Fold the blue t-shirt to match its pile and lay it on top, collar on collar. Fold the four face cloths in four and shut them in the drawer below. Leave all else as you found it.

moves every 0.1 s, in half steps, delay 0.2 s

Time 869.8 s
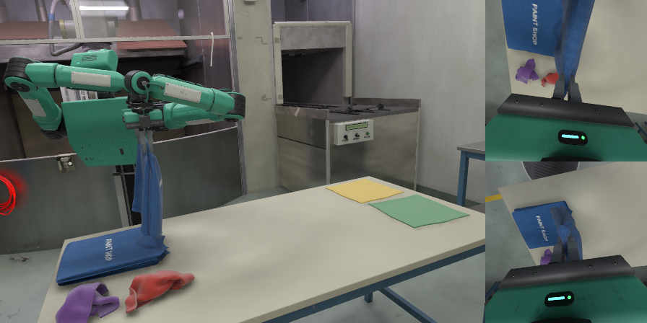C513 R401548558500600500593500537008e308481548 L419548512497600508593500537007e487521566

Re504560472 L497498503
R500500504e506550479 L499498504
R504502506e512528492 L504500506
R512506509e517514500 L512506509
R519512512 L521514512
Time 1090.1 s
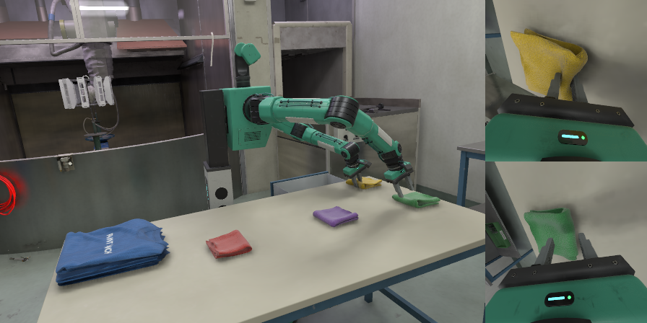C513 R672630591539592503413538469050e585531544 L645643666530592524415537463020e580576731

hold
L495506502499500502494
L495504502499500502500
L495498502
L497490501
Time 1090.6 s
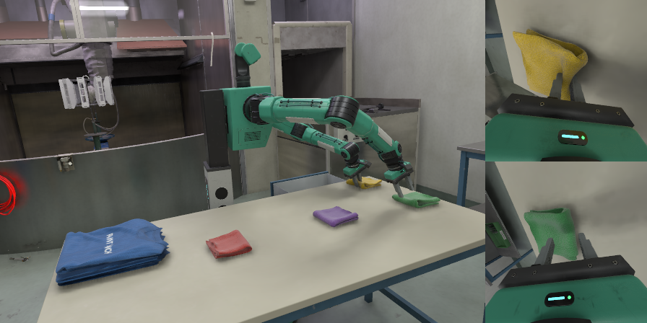C513 R672630591539592503413538469050e584531544 L646643667531592524415538463016e580576731

L501478503499500502494e508484497
L503464503
L507452505500500500504
L510448508499500502500
L514446509499500504500
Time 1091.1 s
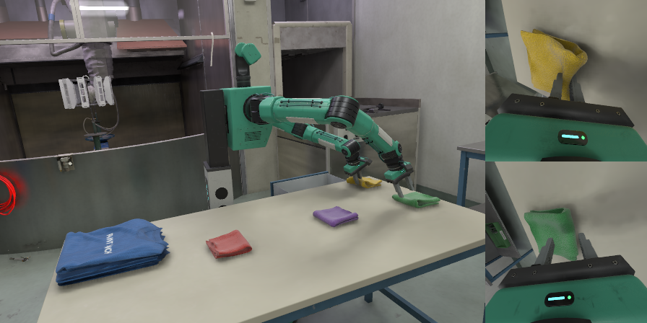C513 R672630591539592503413538469050e584531544 L647637667530592524415537462014e582572733

L517446511499500504500
L517448513499500504500
L516448515498502506500
L513448516497502507500
L511448517498500506500
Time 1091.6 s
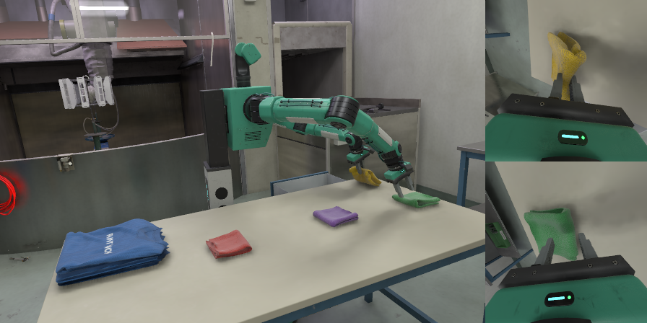C513 R672630591539592503413538469050e584531544 L651624670527594523414534462014e585566735

L500450522498500506500e508474518
L493454529498502506500e508476529
L488460538498502506500
L484464541498502506500
L483470539498502506500
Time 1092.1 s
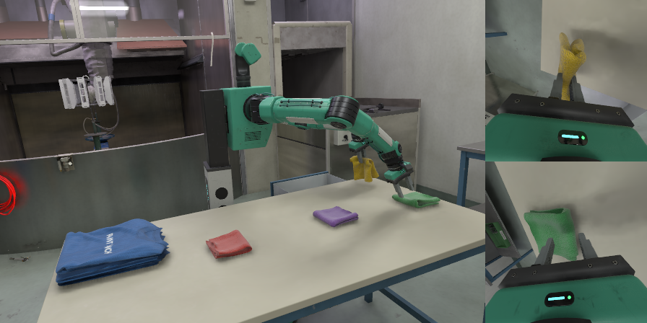C513 R672630591539592503413538469050e584531544 L652611675522595521412529463014e587560742

L485478533498500506500
L488484525499500504500
L489490517
hold
L497496503499500502500
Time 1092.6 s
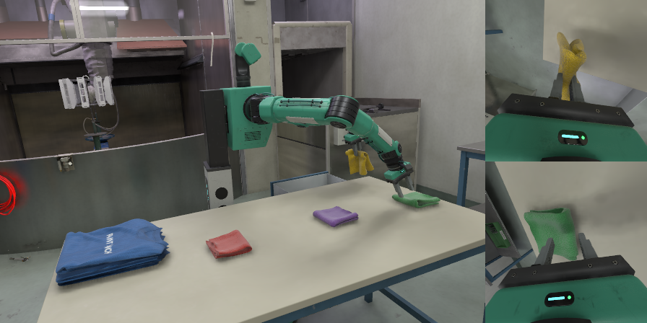C513 R672630591539592503413538469050e584531544 L649605684519596519410525463014e587559751

hold
L497498501
hold
hold
hold
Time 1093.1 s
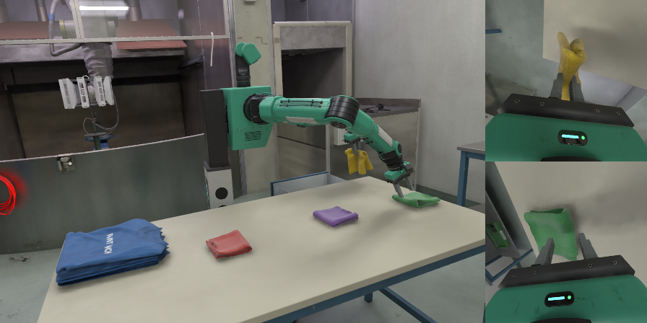C513 R672630591539592503413538469050e584531544 L649605684518597519410524463014e587559751

hold
hold
hold
hold
hold
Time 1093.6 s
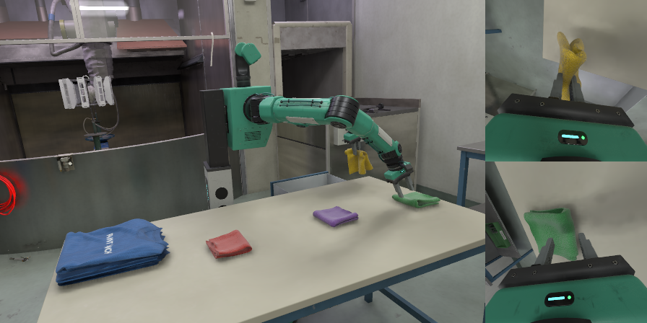C513 R672630591539592503413538469050e584531544 L649605684518597519410524463014e587559751

hold
hold
hold
hold
L495498509
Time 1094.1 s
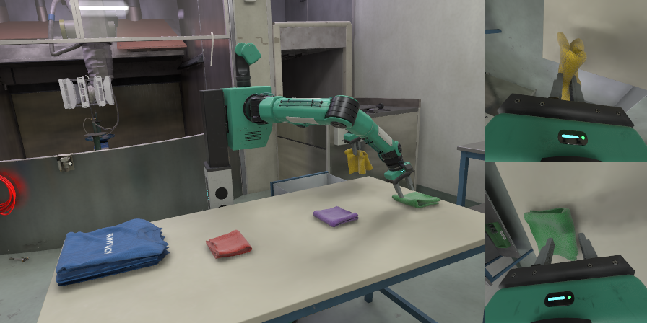C513 R672630591539592503413538469050e584531544 L649605684518597519410524463014e587559751

L491498518
L486498531
L481498540
L477498549499502502500
L476500557
L475500559
